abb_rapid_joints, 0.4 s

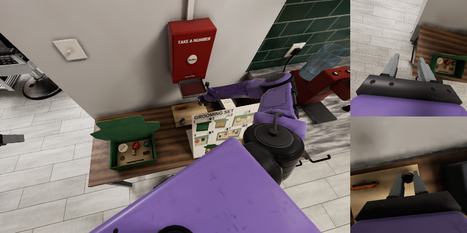R joints 66 68 67 80 47 30 54, 499 -507 47, 40 -15 -91, -34 -94 0, 27. L joints 139 67 32 99 89 60 -15, 572 385 366, 40 -14 -91, -34 -94 0, 50. Torso joints 830. Base. Head -32 60. Camera 107 -36 829, 43 -27 -86, -53 -85 0
T_ROB_R: MoveAbsJ [65.6,68.2,66.8,79.7,47.2,30.1,54.4], vmax, fine, tool0;
T_ROB_R: g_MoveTo 26.6;
T_ROB_L: MoveAbsJ [138.7,66.9,32.3,99.0,88.7,60.4,-14.7], vmax, fine, tool0;
T_ROB_L: g_MoveTo 50.2;
Set_torso [829.6];
Set_base [0.0,0.0,0.0];
Set_head [-32.0,59.6];

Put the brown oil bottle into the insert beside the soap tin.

T_ROB_R: MoveAbsJ [70.5,73.8,66.6,86.8,47.0,35.1,50.3], vmax, fine, tool0;
T_ROB_R: g_MoveTo 0.0;
T_ROB_L: MoveAbsJ [138.9,67.1,32.2,99.2,88.6,60.4,-14.7], vmax, fine, tool0;
Set_head [-31.8,59.6];
